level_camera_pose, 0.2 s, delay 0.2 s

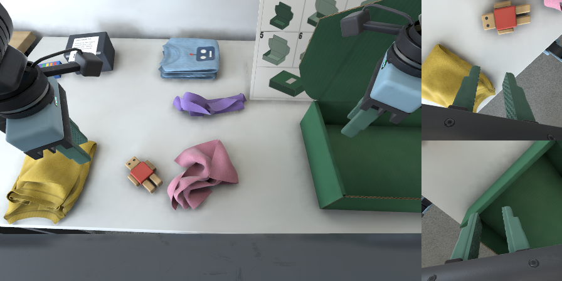R 243 283 211, -1 100 0, 56 0 83, 28. L -226 310 176, 0 100 0, 42 0 -91, 31. Base. Head 0 58. Camera 1252, 0 85 52, 100 0 0
R561571303499600500556500583028 L444578294500600500542500409031 B500500500 E500500

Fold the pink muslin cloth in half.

R560571303499600500556500583028 L443578294500600500542500409031 B491481483
